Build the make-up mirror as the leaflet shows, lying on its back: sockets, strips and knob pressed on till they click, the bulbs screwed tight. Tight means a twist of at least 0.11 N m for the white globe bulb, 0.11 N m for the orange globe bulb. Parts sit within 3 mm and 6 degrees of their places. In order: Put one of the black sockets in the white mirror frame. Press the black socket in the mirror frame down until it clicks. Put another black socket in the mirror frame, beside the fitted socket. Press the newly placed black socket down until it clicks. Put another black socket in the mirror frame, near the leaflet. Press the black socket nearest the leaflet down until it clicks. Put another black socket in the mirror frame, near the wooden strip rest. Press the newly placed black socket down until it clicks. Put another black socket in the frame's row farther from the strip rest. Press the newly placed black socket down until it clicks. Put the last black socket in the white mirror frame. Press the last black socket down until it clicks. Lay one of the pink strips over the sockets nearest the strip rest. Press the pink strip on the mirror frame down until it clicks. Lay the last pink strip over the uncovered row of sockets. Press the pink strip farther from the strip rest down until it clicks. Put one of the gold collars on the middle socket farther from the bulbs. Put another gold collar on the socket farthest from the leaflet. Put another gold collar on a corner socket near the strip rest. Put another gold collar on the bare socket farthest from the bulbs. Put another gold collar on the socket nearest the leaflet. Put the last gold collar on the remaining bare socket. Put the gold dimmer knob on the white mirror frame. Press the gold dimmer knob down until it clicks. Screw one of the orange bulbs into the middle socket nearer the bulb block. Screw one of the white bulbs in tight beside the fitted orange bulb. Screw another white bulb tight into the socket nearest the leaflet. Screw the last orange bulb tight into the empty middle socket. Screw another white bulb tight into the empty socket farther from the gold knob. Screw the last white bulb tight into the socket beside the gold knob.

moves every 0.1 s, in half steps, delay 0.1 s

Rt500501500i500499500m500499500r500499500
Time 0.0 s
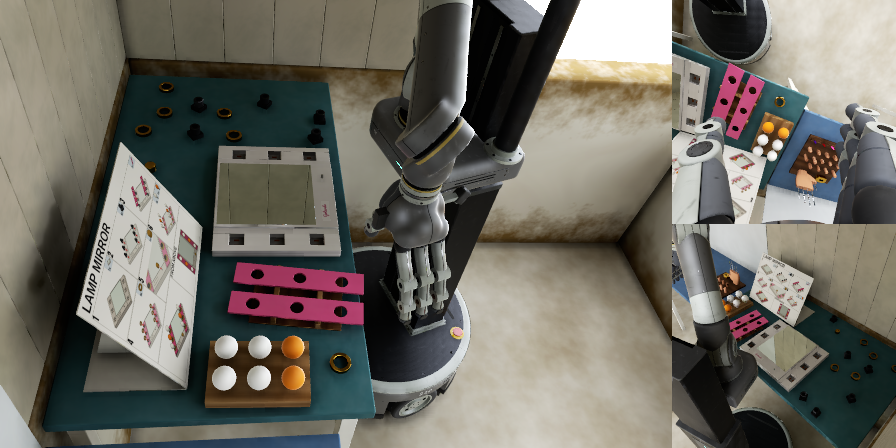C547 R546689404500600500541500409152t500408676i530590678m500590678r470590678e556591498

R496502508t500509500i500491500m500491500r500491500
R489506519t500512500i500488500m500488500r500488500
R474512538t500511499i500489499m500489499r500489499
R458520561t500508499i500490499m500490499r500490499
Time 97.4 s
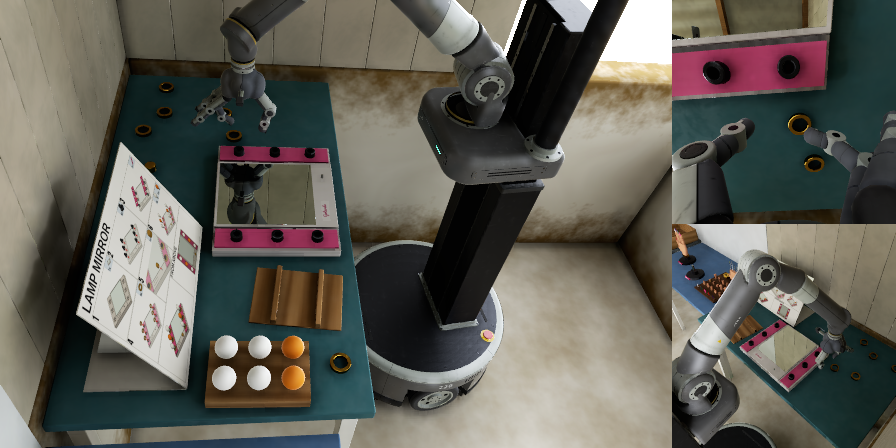C547 R463752571500600500400500504063t500449675i530624657m500536663r470625657e531617543

R476512519500504500500t500510489m500499499
R476510517500504500500t500505500i500497502m500495498r500499501
R485508510t500500499i500501500m500501500r500500499
R494506503500502502500t500500496m500501500
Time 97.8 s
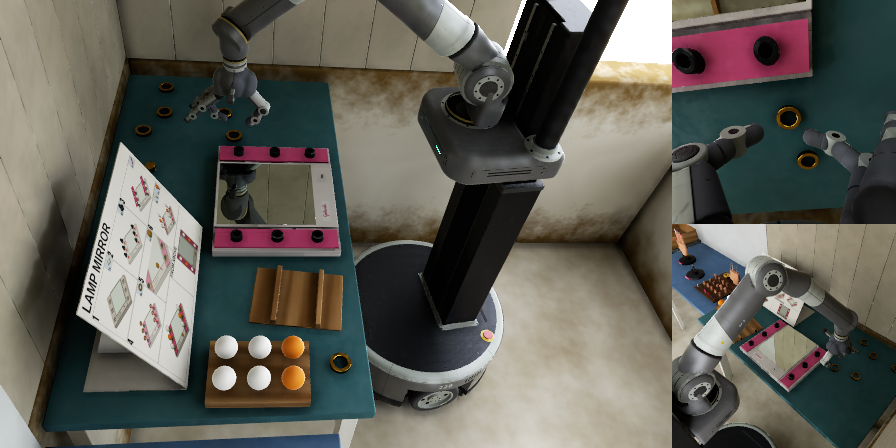C547 R457755575501600500400501508047t500463663i530624658m500533660r470624657e527622545

R500504500t500500498i500501500m500498499r500499500
R500504500t500498500i500501500m500501500r500503497
R500506500t500500499m500501500
R500506500t500501497r500505496
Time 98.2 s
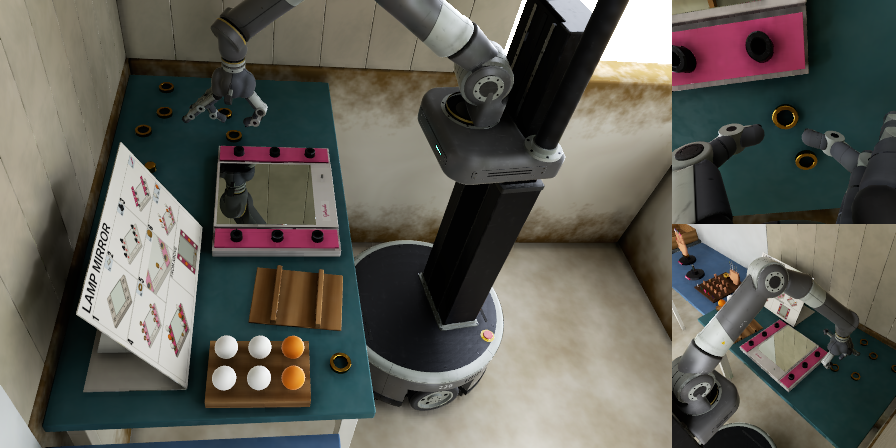C547 R457756575500600500400500509046t500463661i530625657m500532659r470619662e526623545

R500506500t500501497r500505496
R500506500i500502498r500505496
R500506500r500502498
R500506500
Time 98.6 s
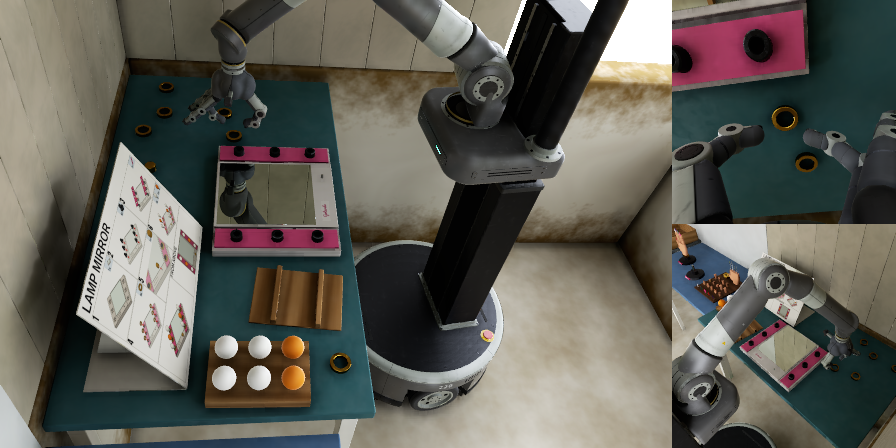C547 R457757575500600500400500509047t500463658i530623659m500534660r470624658e525624545

hold
hold
hold
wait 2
R500508500
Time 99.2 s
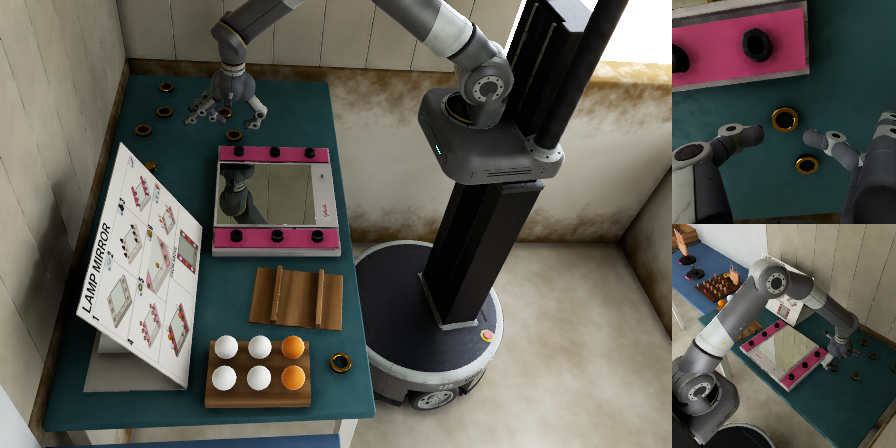C547 R457758575500600500400500509048t500463658i530623659m500534660r470625657e525624545

R500518500
R498532500
R498538500t500500501i500502498
R498532500t500502500i500501499m500497499r500498502
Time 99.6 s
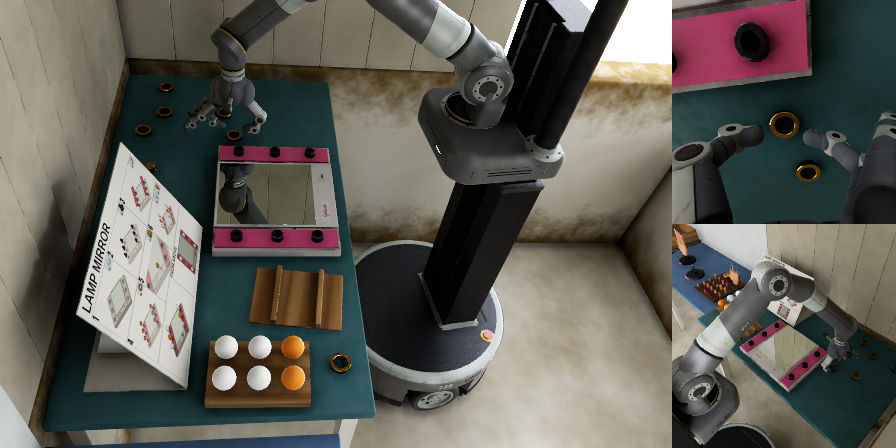C547 R456763575500600500400500509048t500463658i530623659m500534660r470625657e523627546

R500520500t500501500i500502498m500499500r500500499
Rt500501500i500501499m500498500r500499501
Rt500503499i500498502m500495499r500495504
Ri500493505r500492506
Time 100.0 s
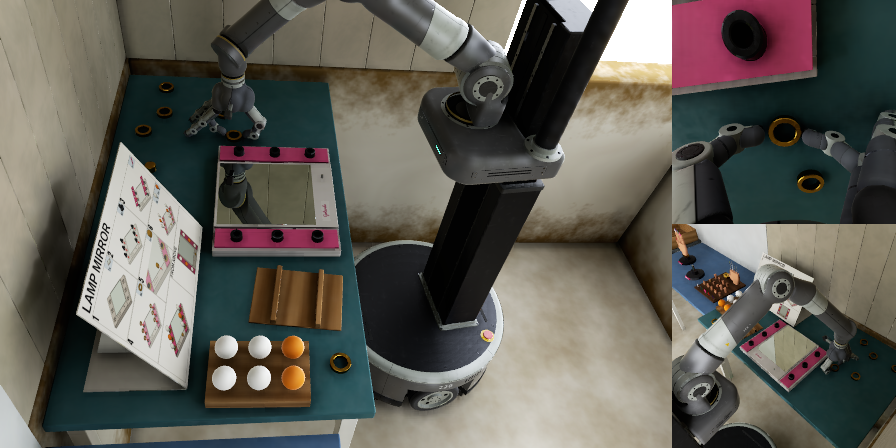C547 R456767575500600500400500509045t500464658i530622660m500532659r470624658e522630546

Rt500499500i500503497m500499500r500501499
R500502500t500503499i500504497m500496500r500501499
Rt500506500i500509492m500497501r500506495
Ri500507494
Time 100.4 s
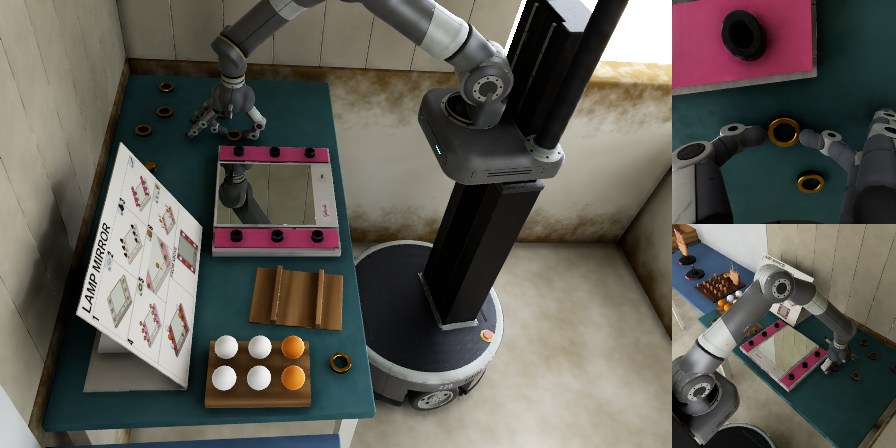C547 R456767575500600500400500509038t500466657i530620662m500528659r470621660e522630546

Rm500496501
Rt500500499i500501499m500498500
Rt500501499i500496503m500495498r500495504
Rt500502498i500492507m500494497r500493506
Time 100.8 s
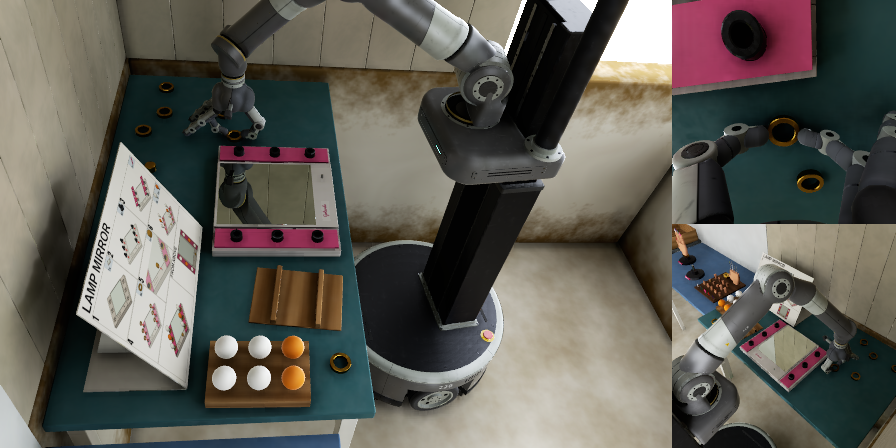C547 R456767575500600500400500509035t500469658i530624658m500527660r470624657e522630546

Rt500504499i500492506m500493498r500492506
Ri500492506r500492506
Ri500492506r500492506
Ri500492505r500492505
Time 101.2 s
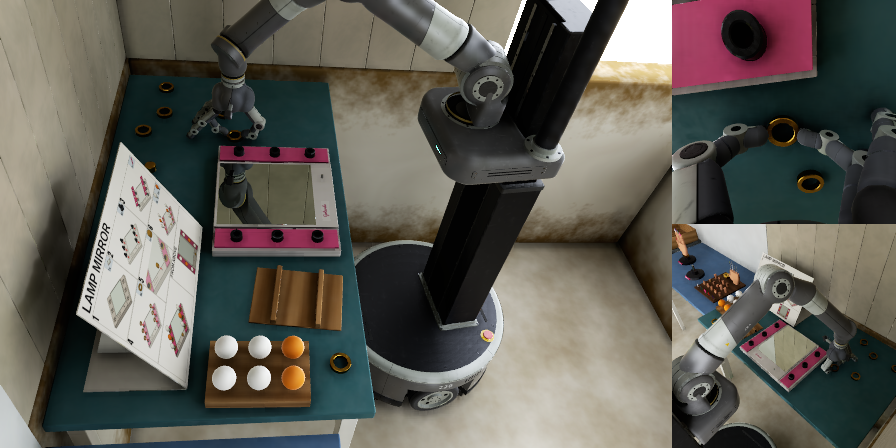C547 R456767575500600500400500509035t500469658i530614665m500527660r470615665e522630546

Ri500492505r500492505
R500498500i500492505r500492505
R502486498i500492505r500492505
R507472495502502500500i500492505r500492505
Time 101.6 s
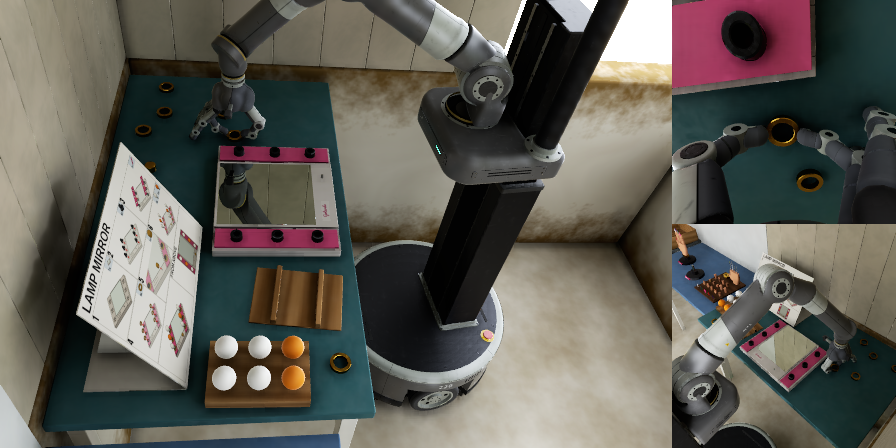C547 R456766575499600500400499509035t500469658i530607670m500526660r470606670e522629547

R528460480505514503500i500493504r500491504
R549456461505524507500
R564460451505530509500m500494497r500494503
R570468448505534509500
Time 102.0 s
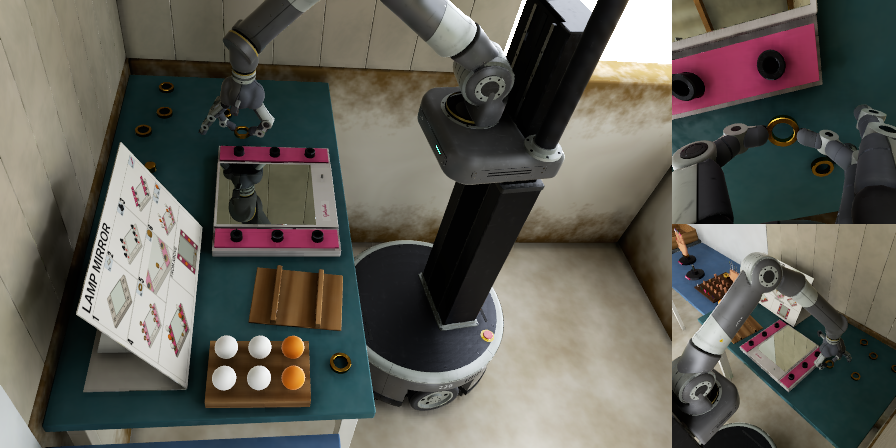C547 R464758569495600503402495521035t500469658i530599675m500526660r470596675e528620541

R571472446506534511500
R571472446504534512500
R569476446504532512500
R564484453503530510500
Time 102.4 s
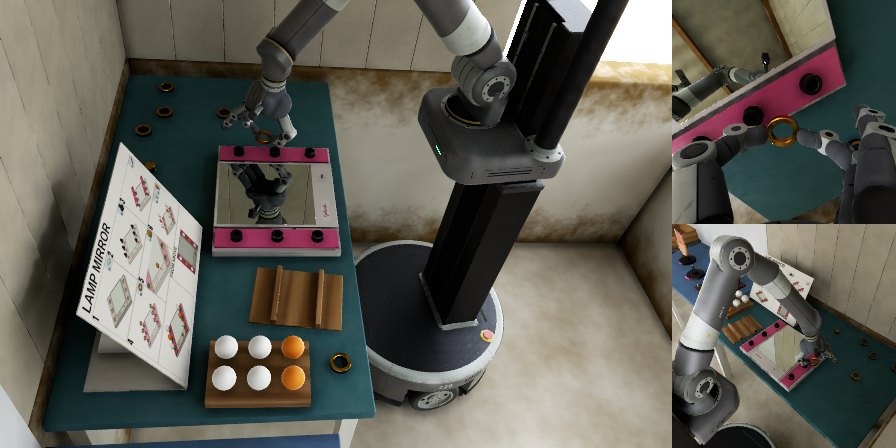C547 R480751558487599509413484546035t500469658i530599675m500526660r470594677e543607529

R540506470501518506500
R514524488500506502500
R502520500
hold
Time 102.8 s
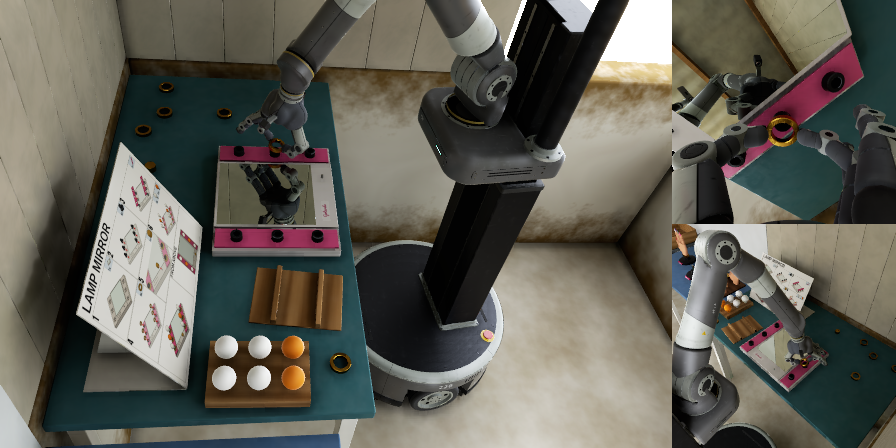C547 R487753552484598511420480556035t500469658i530599675m500526660r470594677e549603522

hold
R500500500500500500500
hold
hold
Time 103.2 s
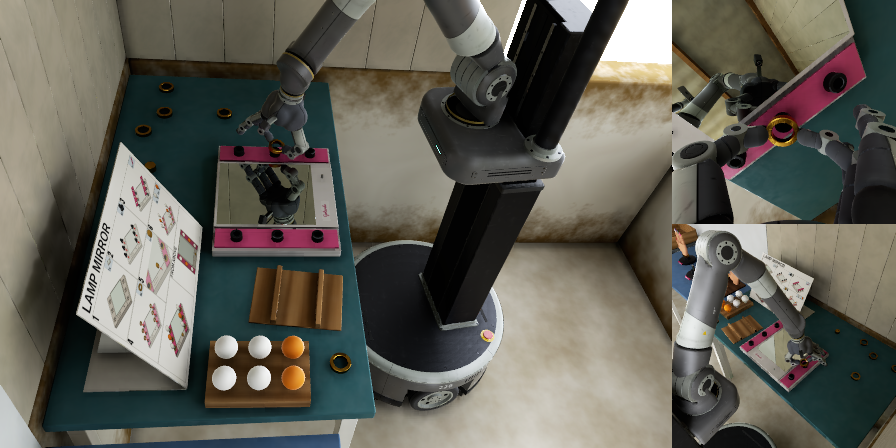C547 R487754552484598511419480556035t500469658i530599675m500526660r470594677e549604522

hold
hold
R498506500498500500500
R496510501
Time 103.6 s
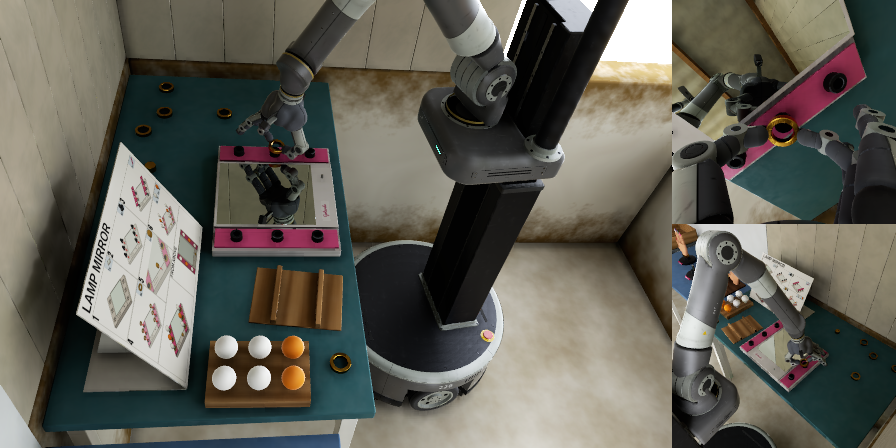C547 R487754552484598511419480556035t500469658i530599675m500526660r470594677e549604522

R498510500498500500500
R500508500
R496504503
R492502503498500500500
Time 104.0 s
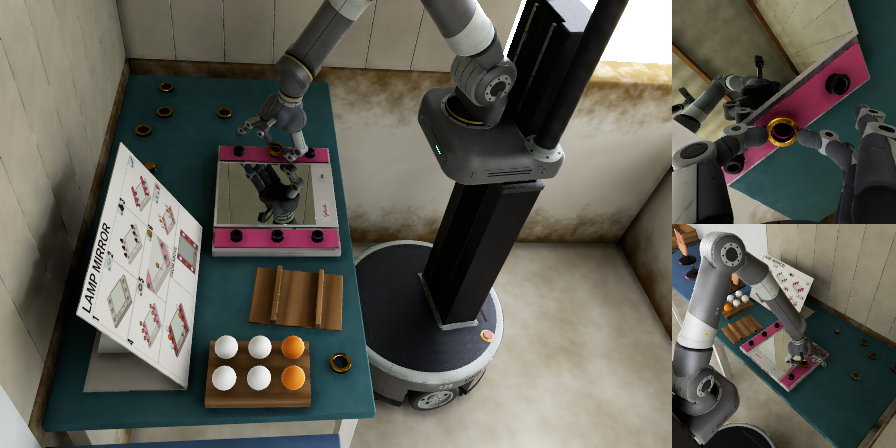C547 R487756552484598510420481556035t500469658i530599675m500526660r470594677e547604524

R494500503493500491500e489508506
R497502505490500483500
R498506502490500485500t500505498i500499500
R500510502492500489500t500504499m500496499
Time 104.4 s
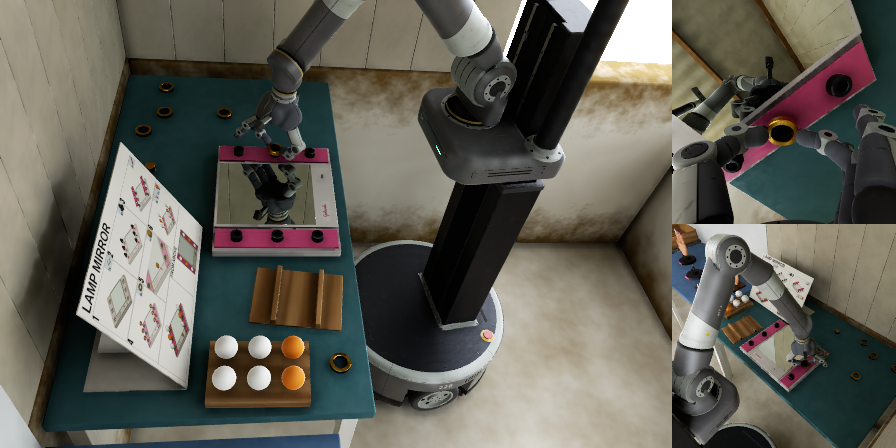C547 R486756553491600505418490557033t500469658i530598675m500525659r470594677e544606525

R502508500t500501500m500499500
R500508500t500499500i500501500m500501500
Rt500497500m500502500
Rt500495500m500504500
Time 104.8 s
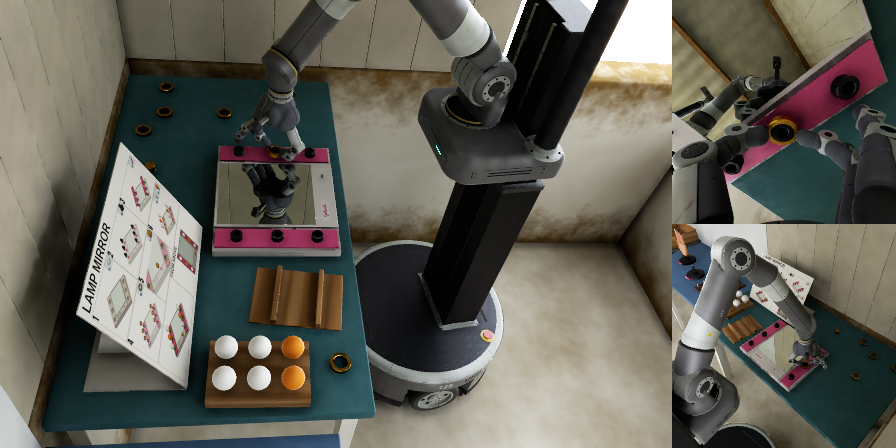C547 R486758553495600502418495557033t500469658i530598675m500525659r470594677e541608527

R502500500t500494500i500512493m500508500r500514493
Ri500519488r500519489
R500500500i500519487m500505500r500523486
Ri500512491r500516489
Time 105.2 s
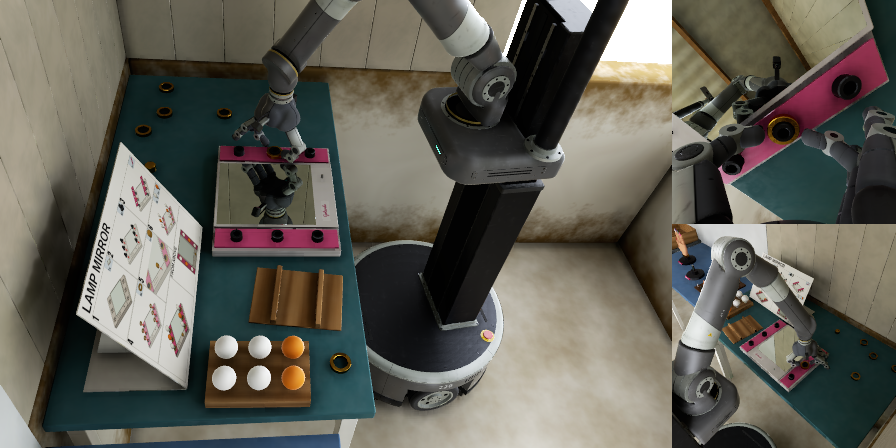C547 R486758552495600502418494557046t500464658i530612667m500533660r470608669e541608527

Ri500509492r500512491
Rr500506495
R500498500i500505496r500505496
R500488500
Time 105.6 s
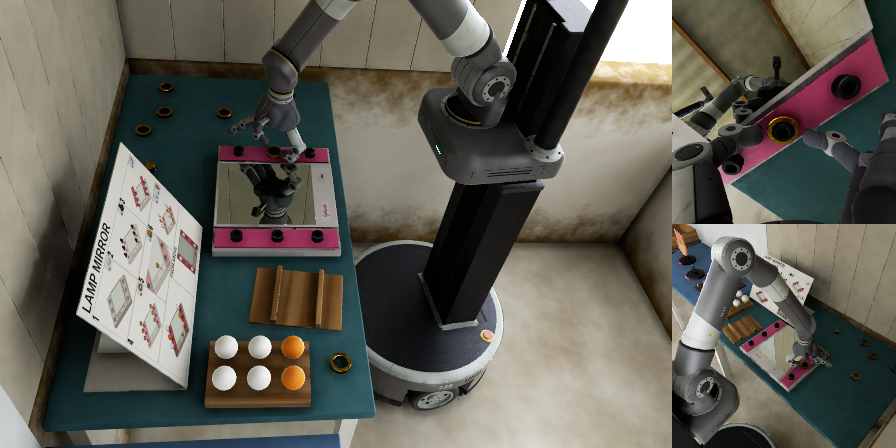C547 R486758553495600502418494557048t500463658i530623658m500534660r470623659e541609527

R497476505
R479472525
R460476548498500498500
R446488566497500496500
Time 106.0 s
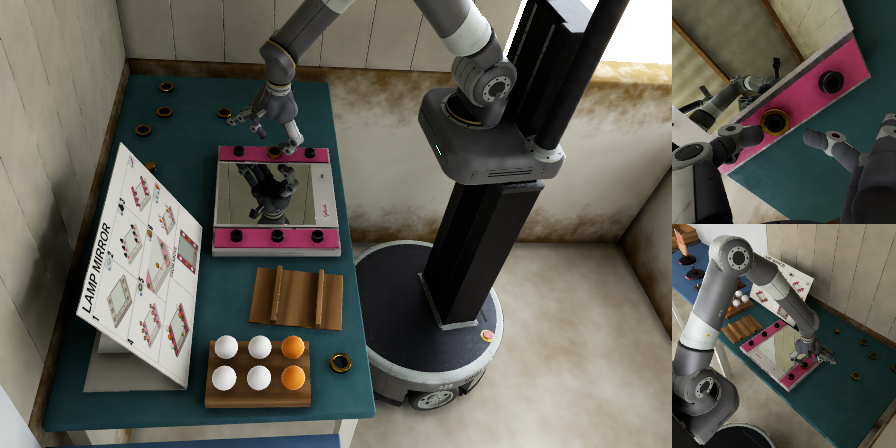C547 R483753556495600502418494557048t500463658i530625657m500534660r470625657e543607528

R440498575
R438502575500500498500
R438502577500500498500
R436502577500500498500
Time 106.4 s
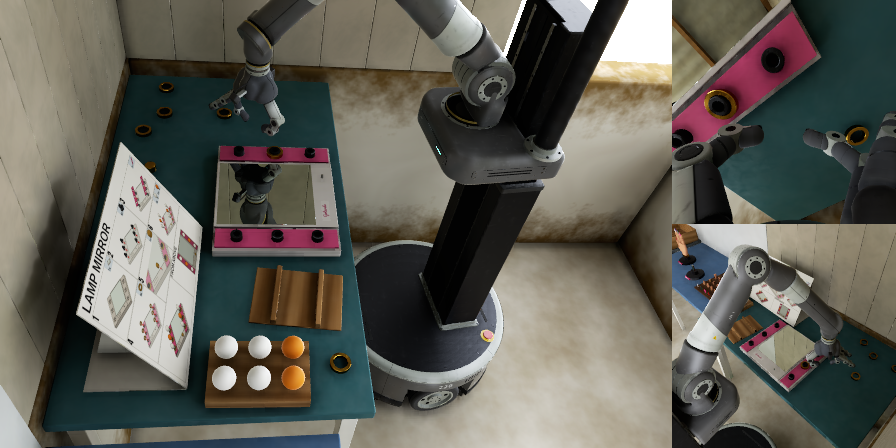C547 R469753572498600501418497557048t500463658i530625657m500534660r470625657e534614536

R438502577
R438500575500500500500
R438500575500500500500
R443508570500500500500
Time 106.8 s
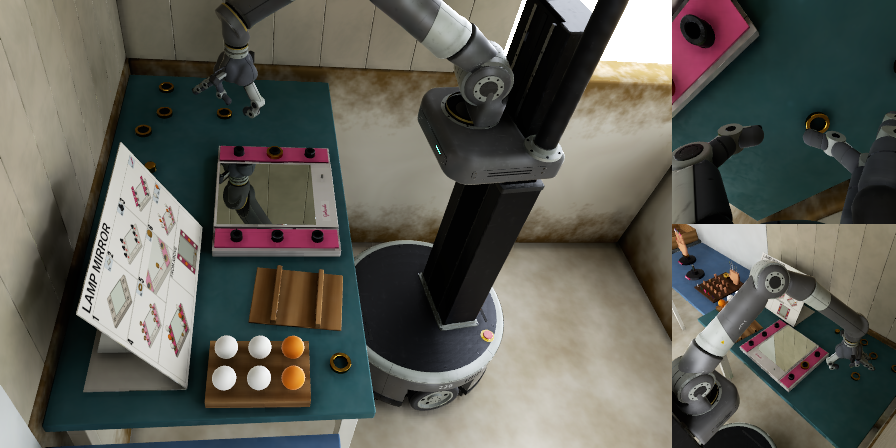C547 R455753590499600500418499557048t500463658i530625657m500534660r470625657e525625546

R452516559500500500500
R472522532
R491524511
R500514500500500502500
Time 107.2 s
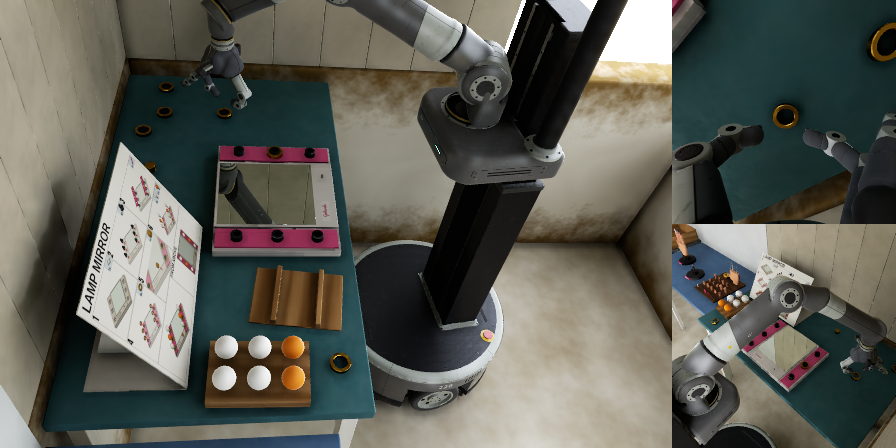C547 R447757600500600500418500557048t500463658i530625657m500534660r470625657e518636555

hold
R500500500
hold
hold
R500508498
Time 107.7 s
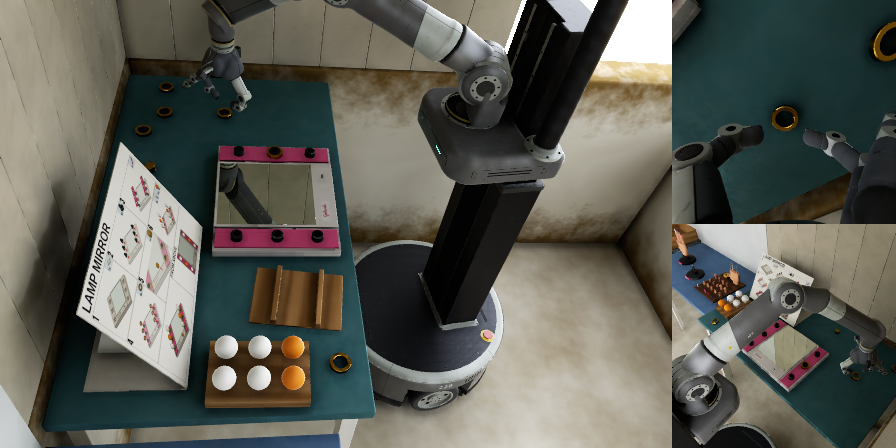C547 R447758600500600500418500557048t500463658i530625657m500534660r470625657e518637555

R498518498
R496532499
R496538501
R498532500t500502500i500499501m500497500r500498502
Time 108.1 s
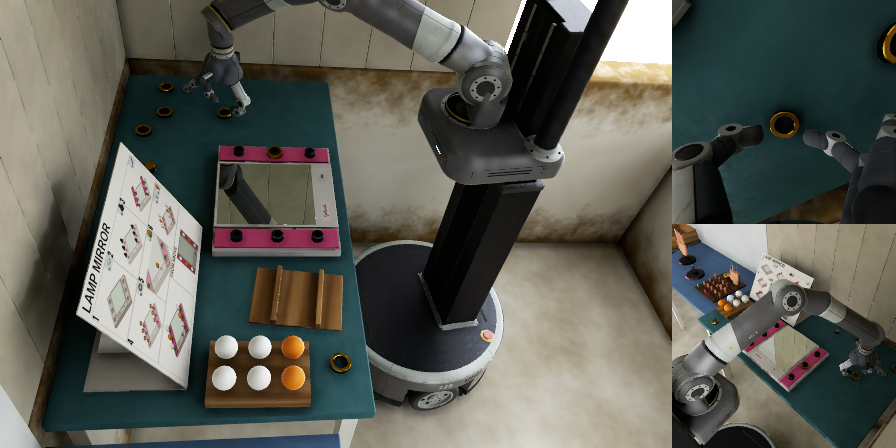C547 R446763600500600500418500557048t500463658i530625657m500534660r470625657e517640555

R500520500i500499500m500499501r500500499
Rm500498500r500499501
Ri500501499m500501500r500500499
R500500500i500503497r500504497
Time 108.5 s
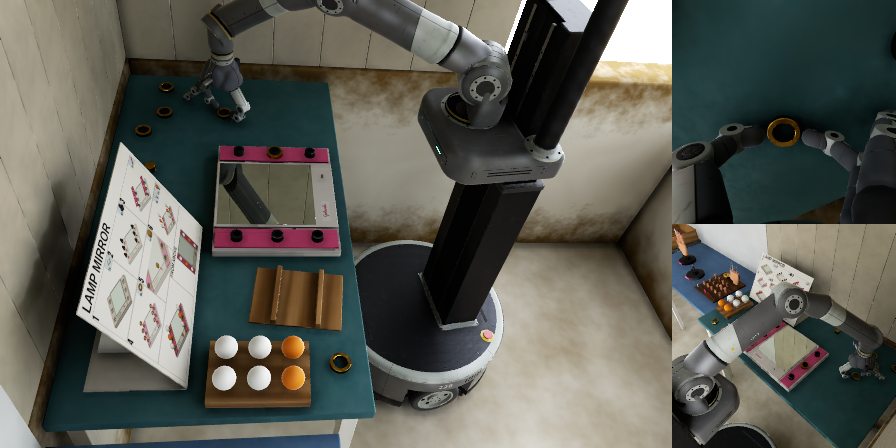C547 R446767600500600500418500557045t500465658i530620661m500532660r470622660e516643556

Rt500502499m500496500r500503497
Rt500510499
R500502500t500507500i500504496m500495500
Rm500495500
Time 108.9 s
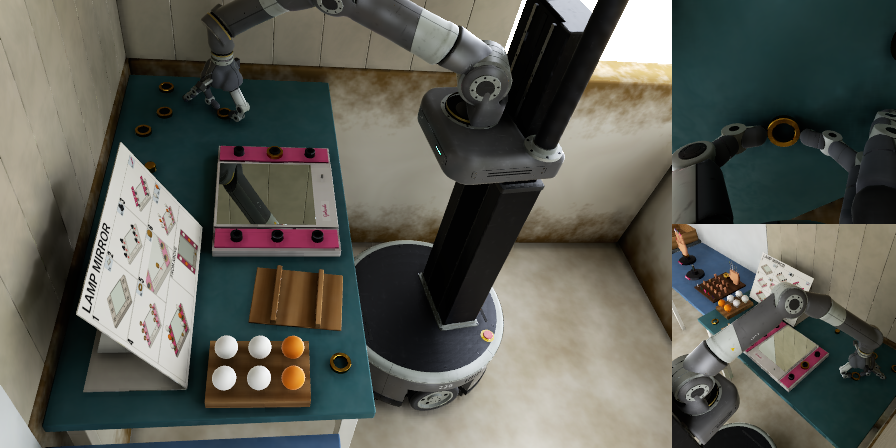C547 R446767600500600500418500557037t500469658i530620661m500529660r470624657e516643556

Rt500498500m500499500
Rt500500499i500504497m500497499r500498502
Rt500502498i500499501m500495498r500493506
Ri500496503
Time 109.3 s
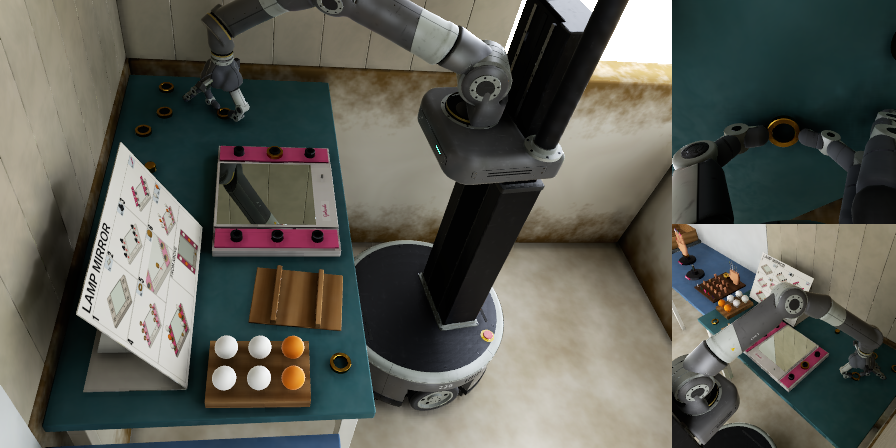C547 R446767600500600500418500557036t500469658i530621660m500528660r470624658e516643556

Rt500503499i500494505r500492506
Ri500494504m500495499r500492506
Rt500504499i500493505r500492506
Ri500493505r500492505
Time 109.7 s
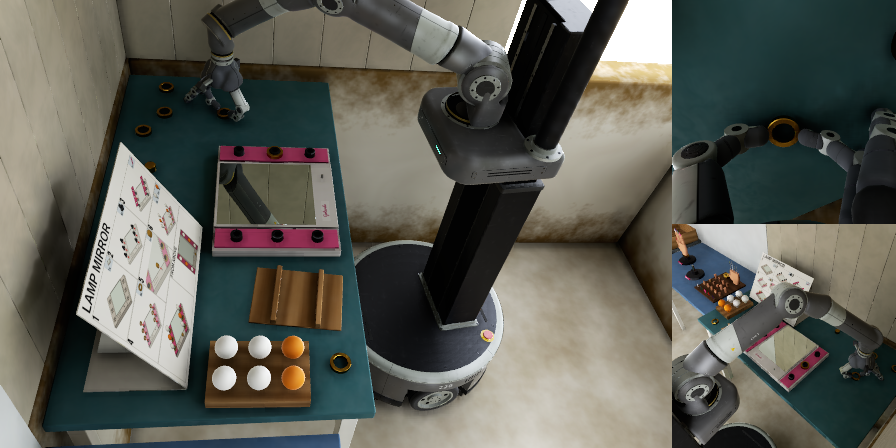C547 R446767600500600500418500557035t500470658i530614665m500528659r470614665e516643556

Ri500492505r500492505
R502498498t500504498i500492505m500494498r500492505
R504488497r500492505
R507474495t500504498i500493504r500492505
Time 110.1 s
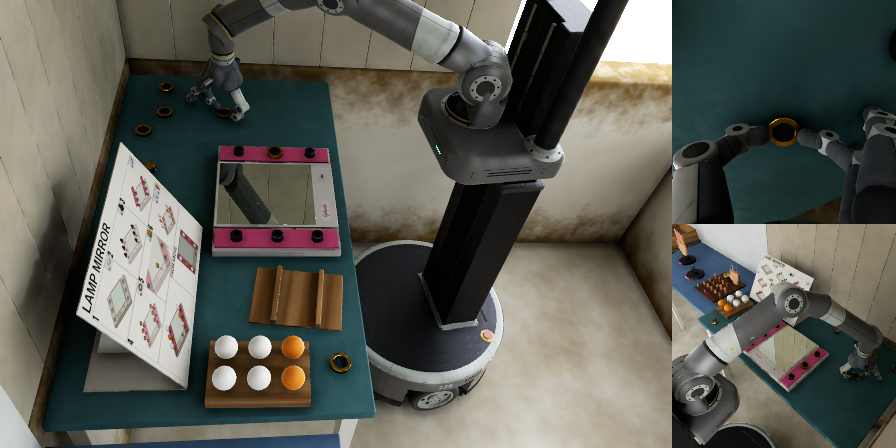C547 R446767600499600500418499557033t500471658i530607670m500527660r470607670e516643556

R529466478502502500500i500494503r500492504
R557464460504504501500i500495503e532430451
R575470445505506505500i500495502r500496502e541420442
R583478440505508505500i500496502r500496501e549422445
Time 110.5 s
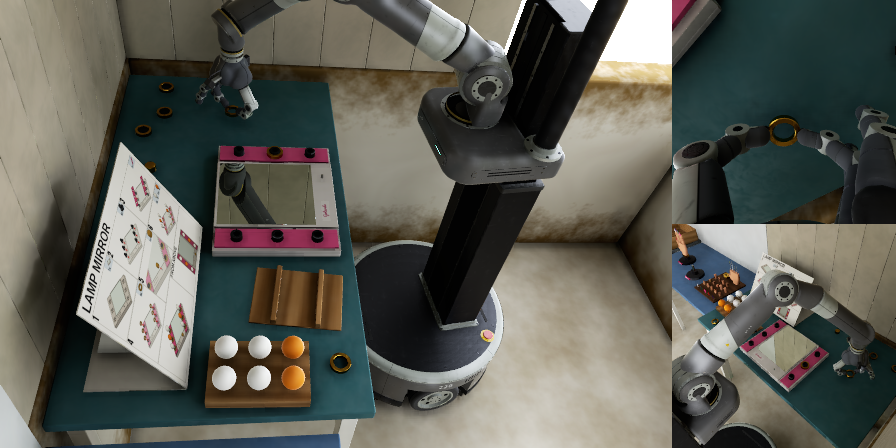C547 R455760594498600502419497559033t500471658i530600674m500527660r470598675e520633550

R586482438505508503500
R586484438505506503500i500497501r500498501
R584484438505506503500
R584484438505506503500
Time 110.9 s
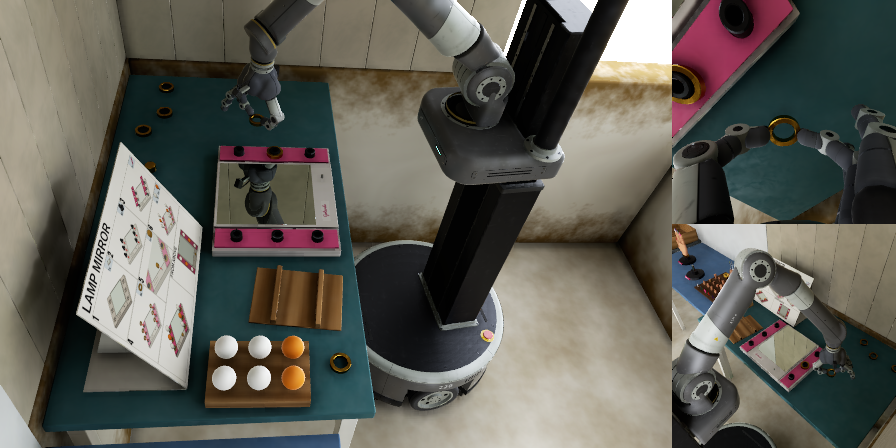C547 R474756580493600506423491563033t500471658i530596676m500527660r470595676e532616539

R584484438505506503500
R586484438505506503500
R586484438505506503500
R585484440505506503500
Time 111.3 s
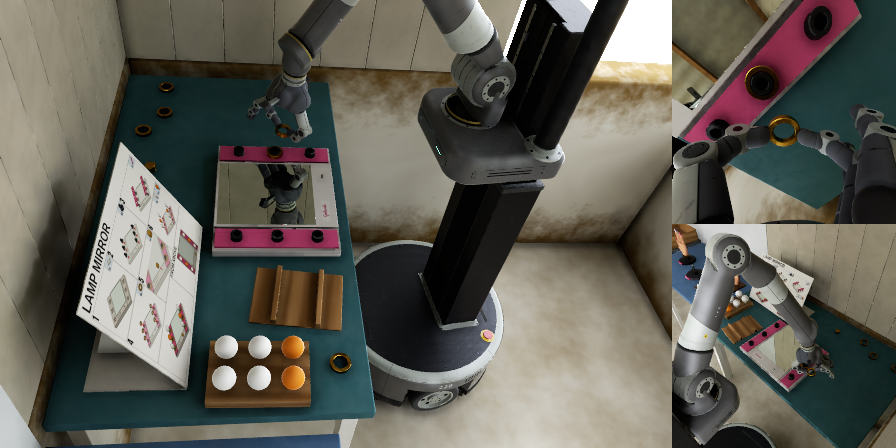C547 R493752566489599510427485566033t500471658i530595676m500527660r470595676e546604530

R581490442505506503500
R572498448505506503500
R542514468502504502500
R514524488
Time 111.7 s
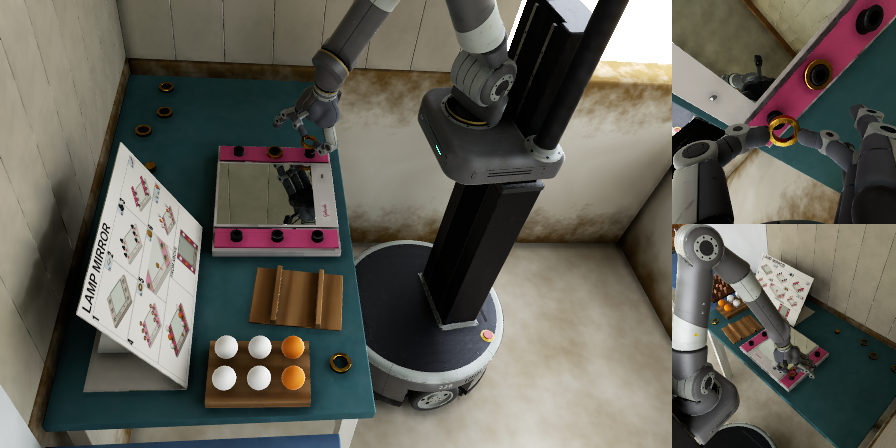C547 R510750554486598514430480569033t500471658i530595676m500527660r470595677e561596522

R500520500
hold
hold
hold
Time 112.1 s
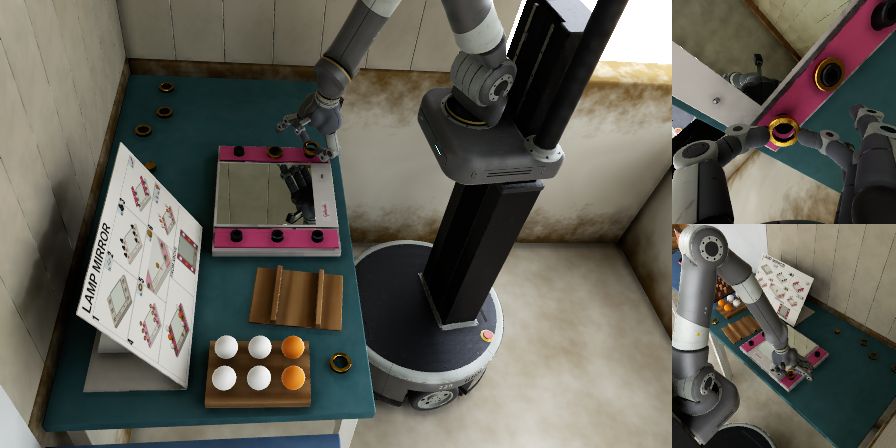C547 R510754554486598514431480569033t500471658i530595676m500527660r470595677e558598522

hold
R502504500502500502500
R504508499505500503500
R502510500503500504500
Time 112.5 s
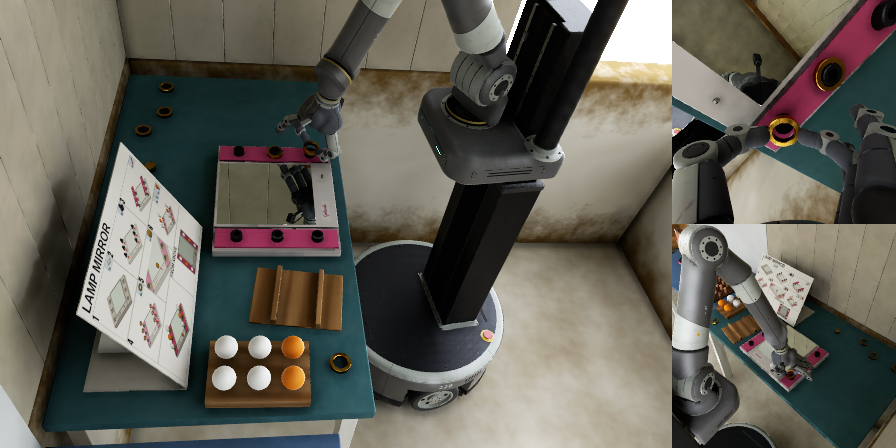C547 R511754554485598515431479569033t500471658i530595676m500527660r470595677e558598522

R500508500
R497504505
R495502505
R495502505493500493500
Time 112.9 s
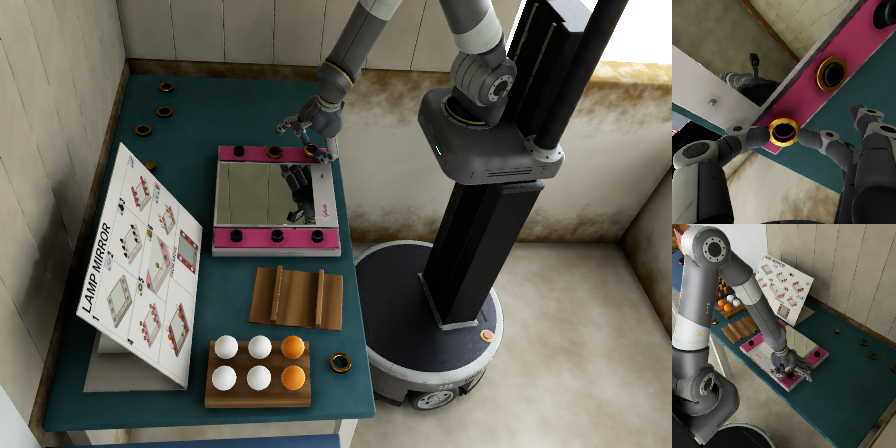C547 R510756554484597516431478569033t500471658i530595676m500527660r470595677e557598522

R497502505486500484500
R496504503481500480500
R498508500481500482500t500503499m500496499
R500512500t500501500m500499500
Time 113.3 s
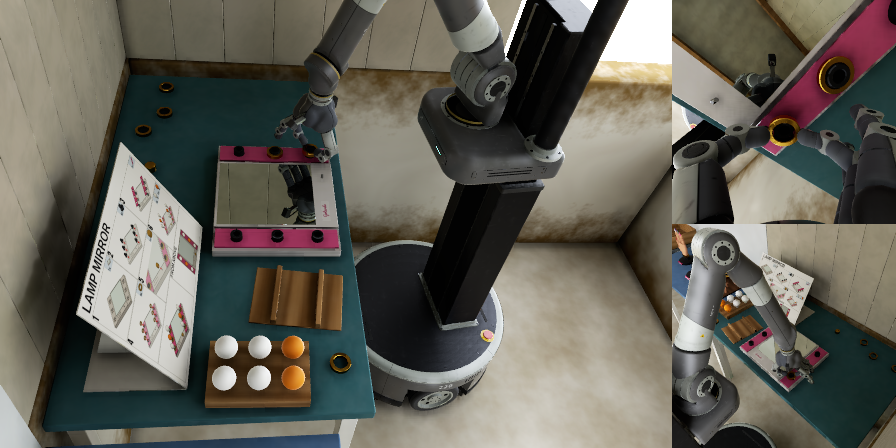C547 R510757554496600505429493571033t500471658i530595676m500527660r470595677e553600527

R502512502497500496500t500499500m500501500
Rt500497500m500502500
R500502500t500496500m500504500
Rt500493500i500505497m500506500r500505497
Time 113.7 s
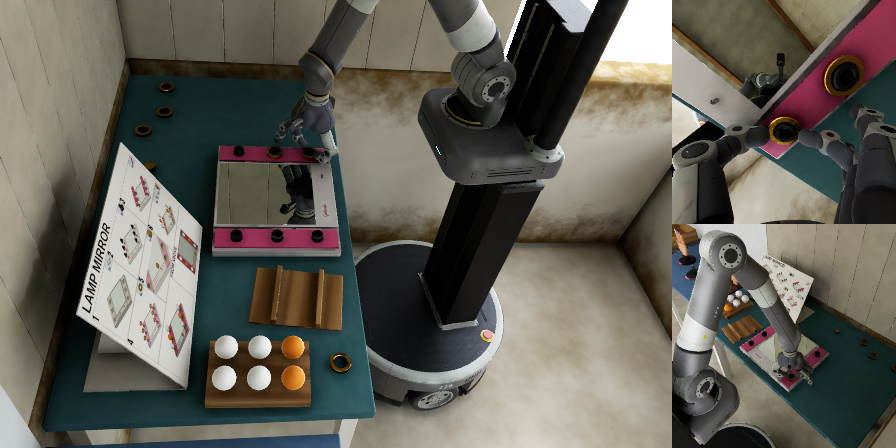C547 R510759554499600503429497570035t500470658i530595676m500528660r470595677e549601530

Ri500516491r500517491
Ri500520488m500504500r500520489
Ri500518489r500519488
Ri500512492r500512491
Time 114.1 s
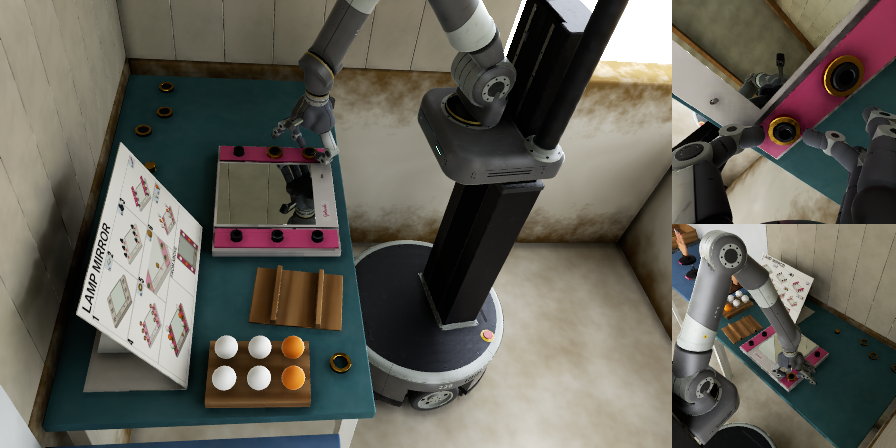C547 R510759554499600503429497571046t500464657i530611667m500534660r470612667e549601530

Ri500509493r500509492
R500496500i500507494r500509492
R500484498i500506496
R501474492500502500500r500505496
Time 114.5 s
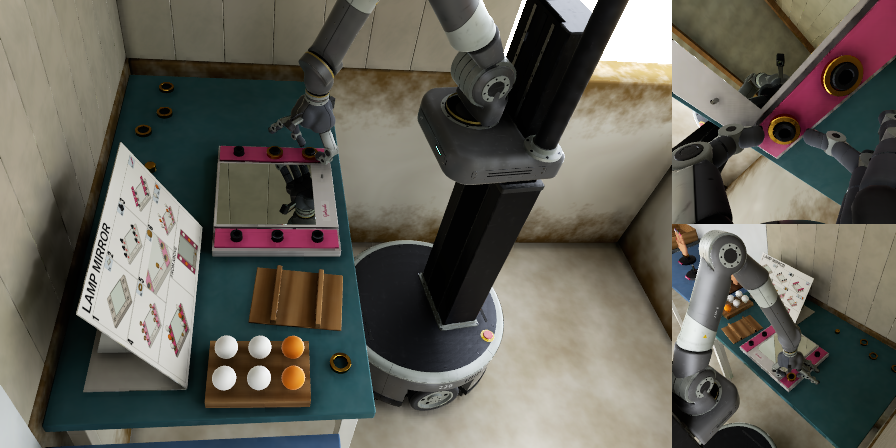C547 R510758554499600503429497571048t500464657i530622659m500534660r470620661e550601530

R507474461498510500500r500504496
R510480426498520500500
R513490403500524500500r500501499
R516498395500526500500
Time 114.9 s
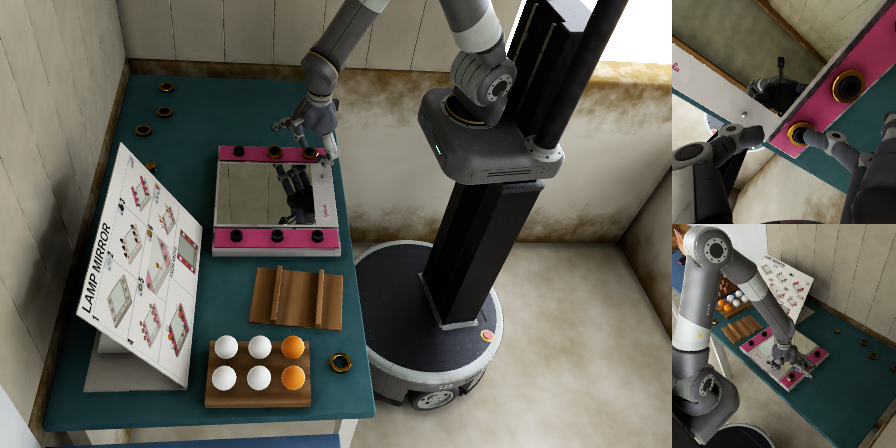C547 R511753543498600502437498578048t500464657i530624657m500534660r470625657e557598524

R516500395500528500500e534504427
R514500395500528500500e537508428
R513500391498528500500e538510436
R516500393498528500500
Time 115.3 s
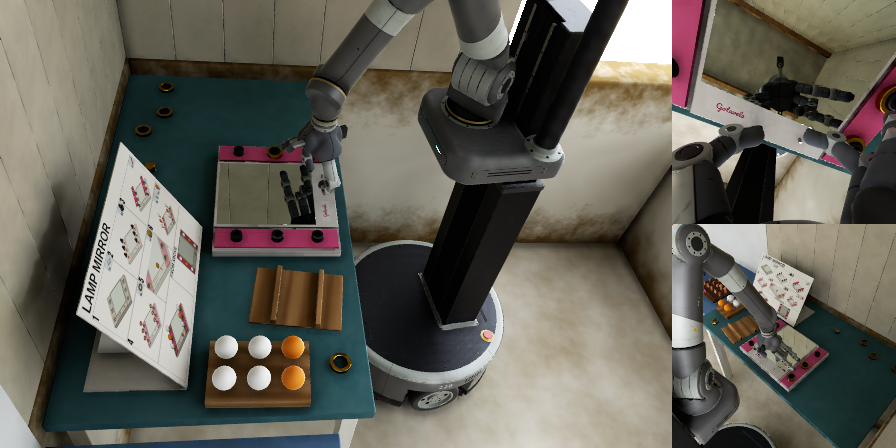C547 R515753519499600502455497589048t500464657i530624657m500534660r470625657e565599509

R516500395498526500500
R514500395498526500500
R514500393498528500500
R516500393498528500500
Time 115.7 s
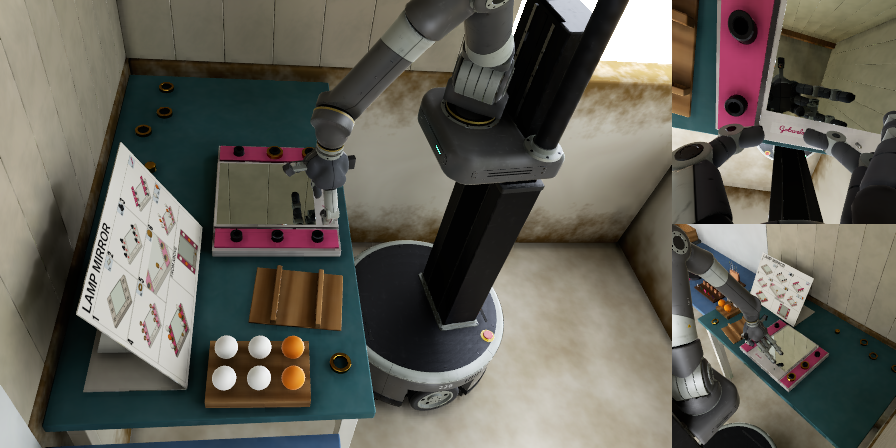C547 R518753495499600502476498597048t500464657i530624657m500534660r470624657e574602495

R516500395498528500500
R514500395498526500500
R514500395498526500500
R514502395498528500500
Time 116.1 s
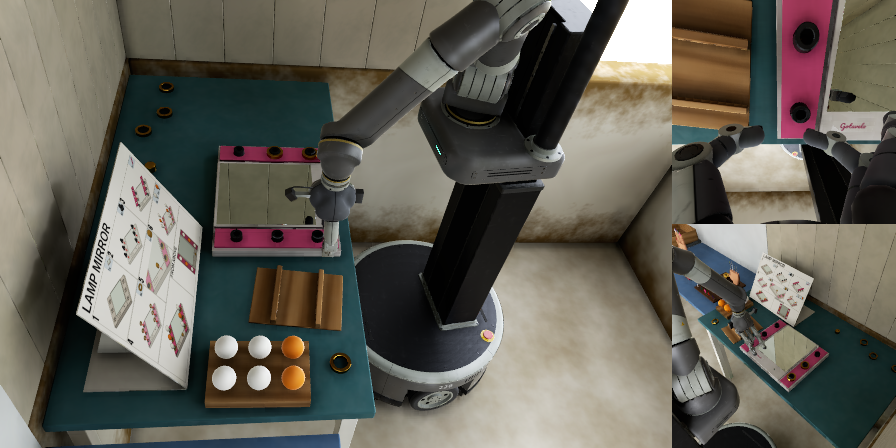C547 R522753471499600502497498600048t500464657i530624657m500534660r470624657e584608482

R514502393498528500500
R514500393498526500500
R516500395498526500500
R516500395498528500500
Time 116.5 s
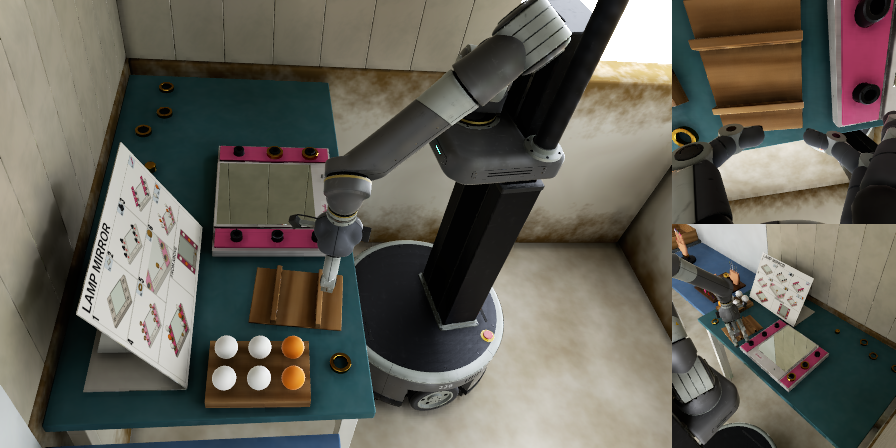C547 R525753447499600501519499598048t500464657i530624657m500534660r470624657e593616472

R514500395498528500500
R514500395498528500500
R514500395498528500500
R514502395498526500500
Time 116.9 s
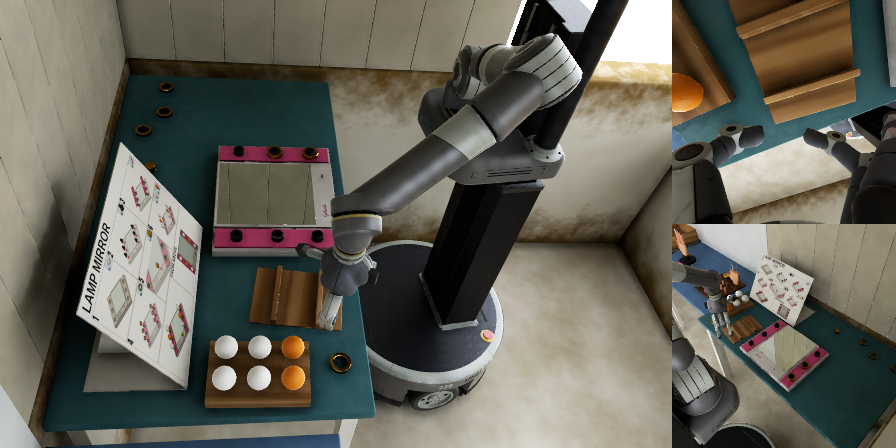C547 R528753423500600501541499591048t500464657i530624657m500534660r470624657e600627463

R512506399496524501500
R512510414496522501500
R507520449498514500500
R502526482
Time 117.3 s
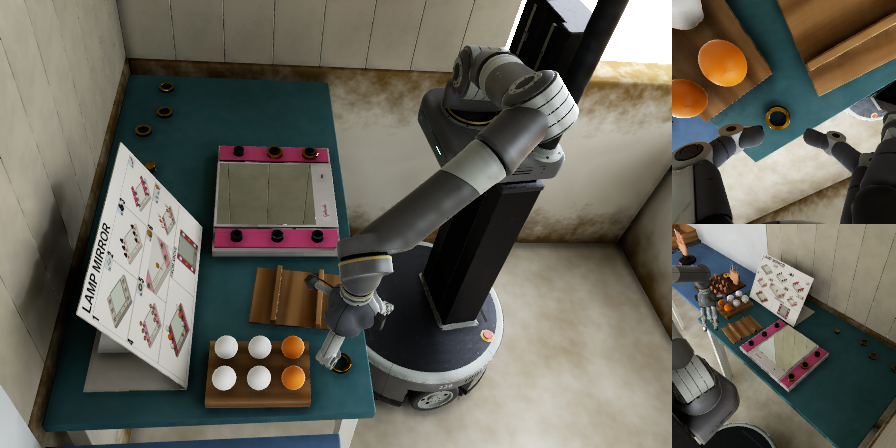C547 R531755403500600501556499583048t500464657i530624657m500534660r470624657e602639456

R498518498
hold
hold
hold
